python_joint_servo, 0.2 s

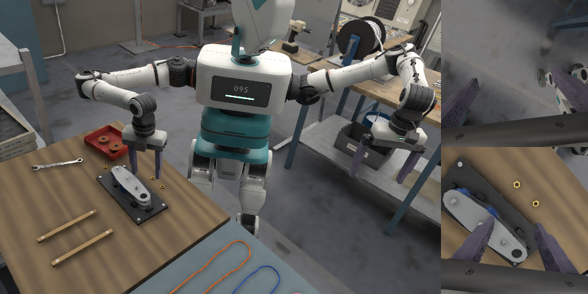R joints 79 65 -70 124 -89 101 -118, 372 -274 92, 1 0 -100, 7 100 0, 70. L joints -12 125 18 96 124 -90 16, 398 429 242, 0 0 -100, 0 -100 0, 128. Torso joints 371. Base. Camera 1155 -7 845, -79 -3 -61, -11 99 9
right.servo_j([1.375, 1.128, -1.217, 2.159, -1.552, 1.763, -2.057])
right.gripper.move(0.070)
left.servo_j([-0.201, 2.174, 0.318, 1.682, 2.164, -1.571, 0.272])
left.gripper.move(0.128)
torso.move(0.371)
base.move(0.000, 0.000, 0.000)

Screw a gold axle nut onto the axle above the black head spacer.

right.servo_j([1.352, 1.082, -1.273, 2.246, -1.590, 1.709, -2.007])
right.gripper.move(0.031)
